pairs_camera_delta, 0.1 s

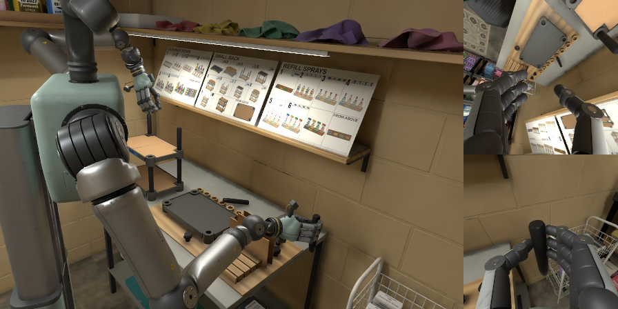R 273 238 1039, 89 8 45, 40 36 -84, 18, tips 0 -20 144, 23 15 146, 0 15 146, -23 15 146. L -329 -201 1334, 37 90 24, 26 -35 90, 44, tips 0 32 145, 23 -30 147, 0 -30 147, -23 -30 147. Base. Camera 1619, 6 -93 -37

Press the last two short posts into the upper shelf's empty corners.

R: position x=+0 y=+0 z=-1 rotation rx=+0.1 ry=+0.0 rz=-0.1 grip=-15 thumb thumb_x=+0 thumb_y=+28 thumb_z=-14 index index_x=+0 index_y=-16 index_z=-7 middle middle_x=+0 middle_y=-16 middle_z=-7 ring ring_x=+0 ring_y=-15 ring_z=-6 | L: position x=+0 y=+0 z=-1 rotation rx=+0.1 ry=+0.0 rz=-0.1 grip=+1 thumb thumb_x=+0 thumb_y=+0 thumb_z=+0 index index_x=+0 index_y=+0 index_z=+0 middle middle_x=+0 middle_y=-1 middle_z=+0 ring ring_x=+0 ring_y=+0 ring_z=+0 | base forward=+7 left=-42 turn_left=-6.7
